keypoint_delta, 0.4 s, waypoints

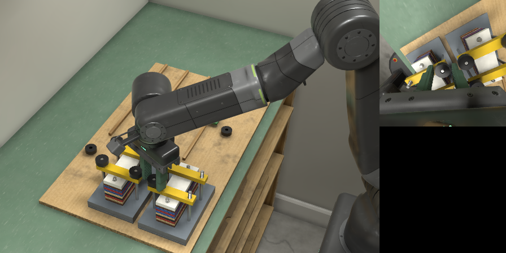R -52 881 819, 0 100 0, -69 0 73, 36. Base. Camera 1008, 2 66 75, 100 -3 0

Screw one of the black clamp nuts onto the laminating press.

R500500500518500550485500449 B500500500
